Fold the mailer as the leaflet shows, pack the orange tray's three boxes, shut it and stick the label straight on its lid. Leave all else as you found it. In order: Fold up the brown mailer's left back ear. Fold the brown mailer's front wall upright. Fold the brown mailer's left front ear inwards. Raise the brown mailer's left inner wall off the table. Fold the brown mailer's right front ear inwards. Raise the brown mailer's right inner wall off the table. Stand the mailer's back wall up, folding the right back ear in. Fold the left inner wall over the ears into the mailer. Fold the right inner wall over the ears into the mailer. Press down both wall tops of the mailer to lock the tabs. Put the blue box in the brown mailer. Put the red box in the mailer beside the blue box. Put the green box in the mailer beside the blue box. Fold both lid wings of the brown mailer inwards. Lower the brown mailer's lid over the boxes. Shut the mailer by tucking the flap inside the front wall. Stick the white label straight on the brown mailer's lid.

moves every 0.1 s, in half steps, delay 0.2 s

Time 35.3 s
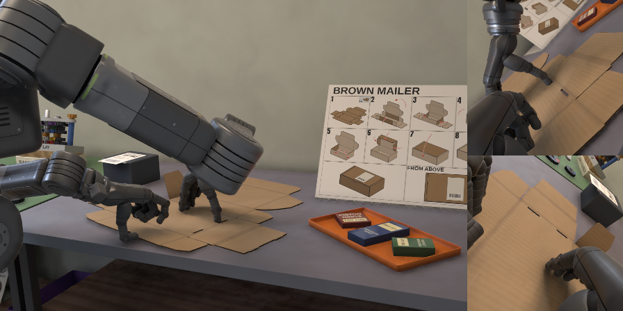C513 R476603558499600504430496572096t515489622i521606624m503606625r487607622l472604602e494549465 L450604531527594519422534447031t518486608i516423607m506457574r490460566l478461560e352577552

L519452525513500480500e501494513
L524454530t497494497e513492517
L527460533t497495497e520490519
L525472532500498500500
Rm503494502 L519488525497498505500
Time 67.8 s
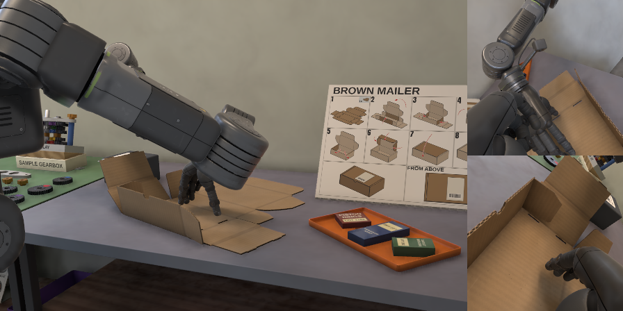C513 R476599558498600501430498572096t515488623i521606624m504606625r487607622l472604602e495547465 L450564572508599492429512570029t516483607i516423608m506457574r490460566l478461560e355519598

Lt500537508i503457500m497443539r495464546l498486537
Lt498543493i505462495m498421522r496427540l493446542
Lt497530488m500440502r497421515l488420515
Lt499515490i502492496m501471493r501446492l490433487
Lm501489495r502478491l498466479
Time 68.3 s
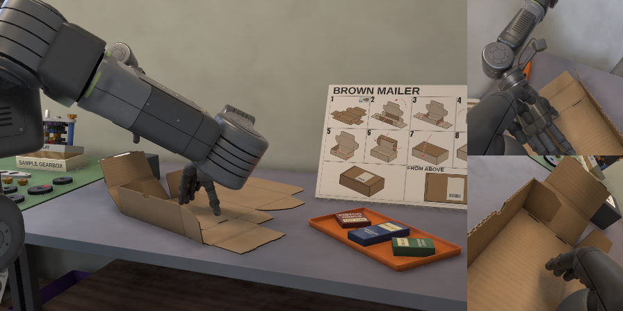C513 R476599558498600501430498572096t515488623i521606624m504606625r487607622l472604602e495547465 L450564572508599492429512570096t516526615i520375609m503389615r485408617l474427606e355519598

Lt500502497r502491495
Ll502496495
Ri499500500m500487500r500495501
Ri497500500m500461491r500472499l501485506
Ri495500500m501445468r501440477l505454502
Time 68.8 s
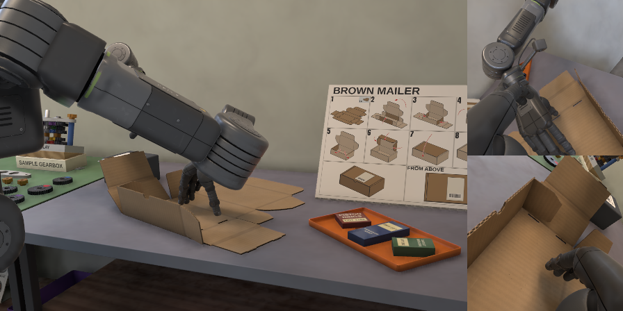C513 R476599558498600501430498572096t515488623i521606624m504605625r487607622l472604602e495547465 L450564572508599492429512570096t515536606i521371607m504370608r488370605l469375584e355519598

Rm502456454r502443452l507438477
Ri497500500m502479462r505469448l506455454
Rr502494470l504484459
Rm500499494r500500493
Rm500500498r500500498l501500497
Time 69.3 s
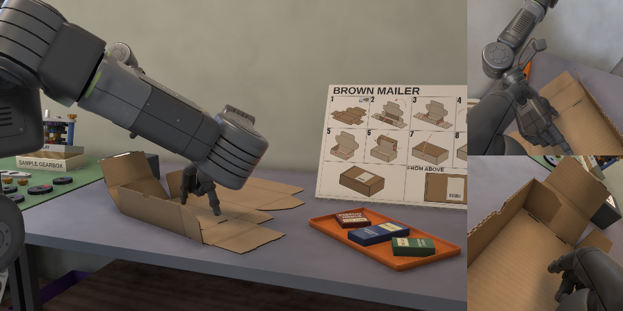C513 R476599558498600501430498572071t515488623i515605624m506544576r490540569l478538566e495547465 L450564572508599492429512570096t515537606i521371607m504370608r488369605l469375583e355519598

R506486491t500504501i500492501r500500498l501500498 Lt500496505i500504504m500504504r500505504l501504504
R523458472t500509501i500486501 Lt500490509i500510508m500509508r500510509l503508509
R535434455t500512501i500485497 L499504496500494500500t500489509i501511509m500512509r500512510l502509509
R537428445502504502500t500511499i500487489 L500516492502480502500t500490507i501511509m500512509r500513509l501507507
R528440447502510502500t500510494i501487483 L498530489503468505500t501493504i500511507m500512508r500514508l500509508
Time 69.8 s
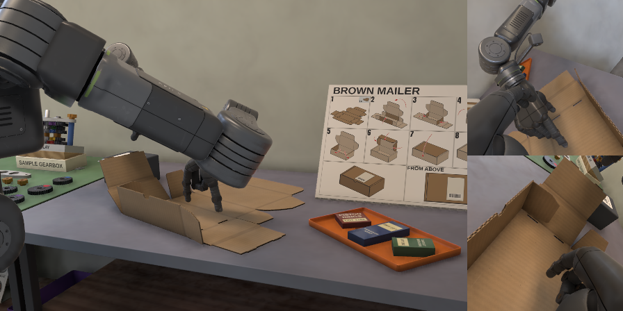C513 R480592553499600502430498572055t515497625i515591624m506544574r490540566l479539560e498545460 L451564572508599492428512569096t515528614i521379614m504379616r488378613l471382591e354519598

R515456450503520505500t500511487i501491487 L498534489503460505500i500512507m500511507r500508505l500508507
R502472457505528505500t500511484i500497494 L498534489503460505500t500496502i500506503m500505503r500505503l501509507
R491486459506536508500t500505491i500499499 L500534490503460505500t500495503i500504503m500504502r500503502l501505503
R486492462506538508500t500503496 L500536490503460505500t500493504l500503502
R484496462506540508500t499502500i500497499m500500499r500500499l500500499 L500536490503458505500t500497501i500503501m500503501
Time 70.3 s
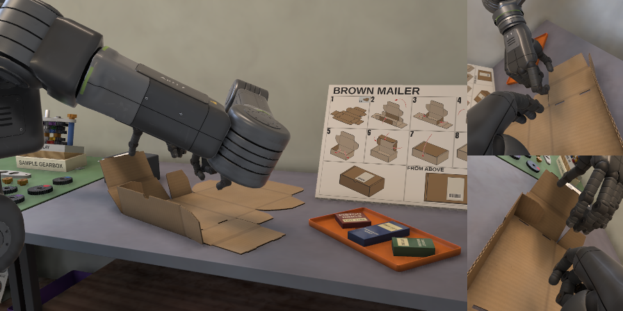C513 R483583543496600505442494581032t516514610i516577608m506544574r490540566l479539560e502542448 L450571571506600496412507547096t515519619i521392623m504392624r488391621l472393601e351519598

R484494462506540508500t500500499i500500499m500499500 L498538489503460505500t500501499i500501500m500501500
R482496461508540508500t501502498i500501500m500499500 L500544492501464504500t500496502e507518495
R482496461508540508500m500500501 L497560493501470504500t500487504i500505502m500504501e510528492
R484496463508542508500t500501499m500501500r500500501 L499580494502480502500t500474504i499512503m500507501e511540488
R484496463506542508500 L499592496502490500500t500501500i500499500m500499500
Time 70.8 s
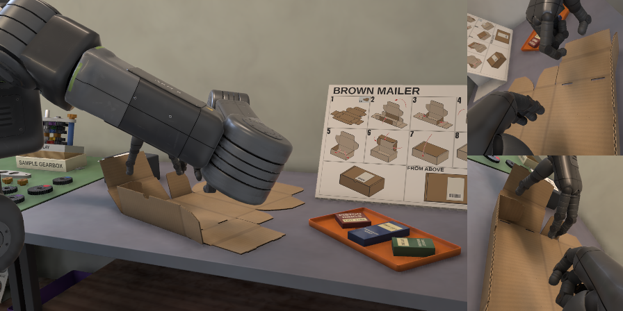C513 R479582534493599513473485595029t516516607i516577607m506543574r490540565l479539559e501543430 L451582569503600499401503516096t515514622i521394624m504394625r488393622l472396603e352522598

R482496463506542508500 L498590500500496500500i500495498r499501500l500499500
R482496461506540508500 L498574500i500493498r499500500
R484496462506540508500 L498556500
R486500464506542508500 L498538500i500499500
R490508471506542508500
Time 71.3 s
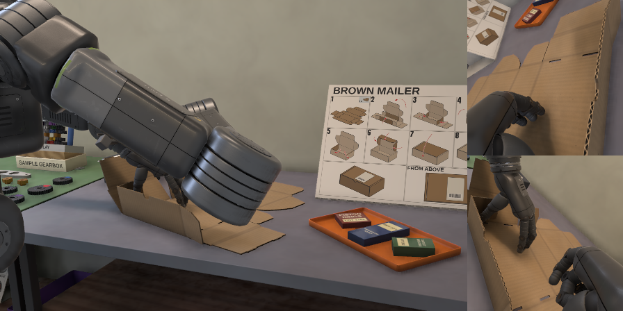C513 R476581525492597522508479597029t516517607i516577608m506544574r490540566l479539559e496544416 L450602568501600499400502509096t515511623i521395624m504394625r487394622l472396602e354532595

R499520479506542508500 Lm499497500
R510534492505540507500 L496518501
R516554500503534507500 Lm500497500
R519580508501522504500e463540502 Lm500496501
R518584512500512502500
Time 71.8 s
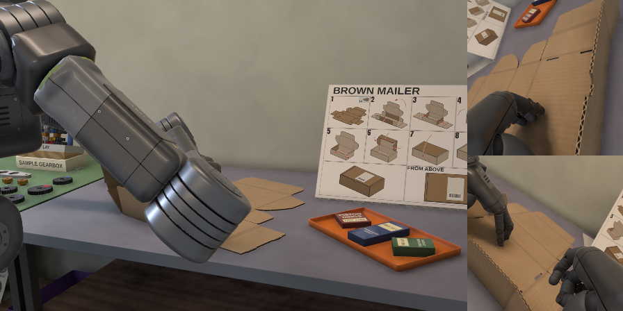C513 R475586519495595529542475587029t516517607i516577608m506544574r490540566l479539559e486552408 L451603568503600500400503509096t514513623i521394624m504396625r487393622l472396602e354534594

R510554510 Lt501498501m499495501
R505520505
hold
Lm499494500
Lt502499501
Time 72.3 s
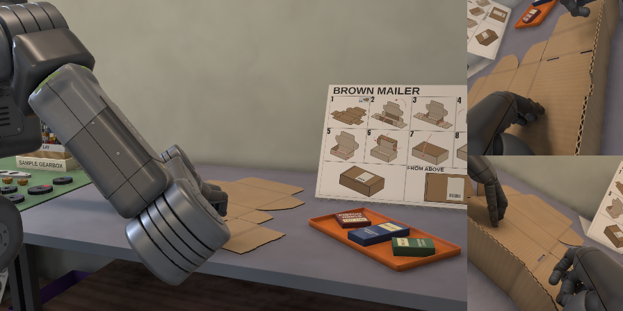C513 R478599521496595530549476584029t516517607i516577608m506544574r490540566l479539559e480558408 L451603568504600500401504509096t514512623i521394624m504396625r487393622l472396602e354534594

Lm500493500
hold
R503500505
R503500507
R503500505
Lt502498501m499498500
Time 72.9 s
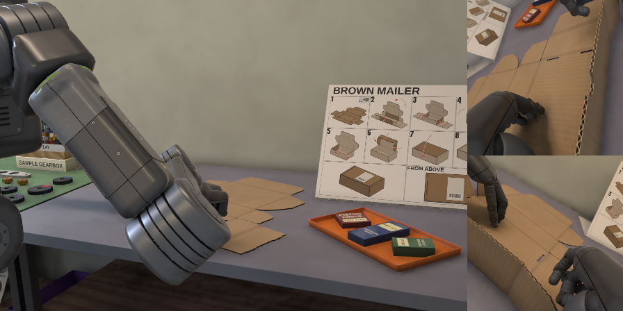C513 R478599521496595530549476584029t516517607i516577608m506544574r490540566l479539559e480558408 L451603568504600500401504509096t515513623i521394624m504391625r487393622l472396602e354534594

Lm499500500
hold
R506506508500498500500 Lt502497501m500501501
R515516514500496500500 Lm500502501
R522516521498488500500 Lm500503501
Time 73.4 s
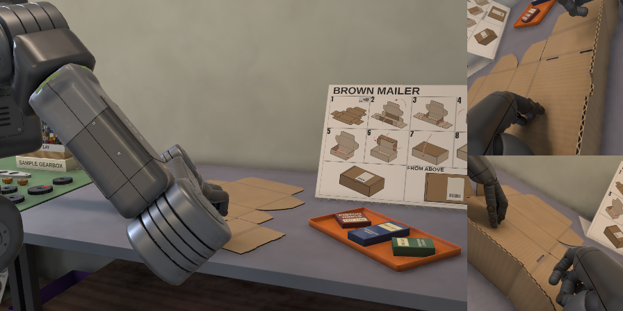C513 R478599521496595530549476584029t516517607i516577608m506544574r490540566l479539559e480558408 L451603568503600500401503510096t515513623i521394624m504390625r487393622l472396602e354534594

R526506529494476499500 Lt502496501
R525496536492468498500 Lm500504501
R524492540492466498500 Lm500505501
R514492546492466498500 Lt502495502m500505502
R509492549493464496500t500501499 Lt501496501i500501500m500504501
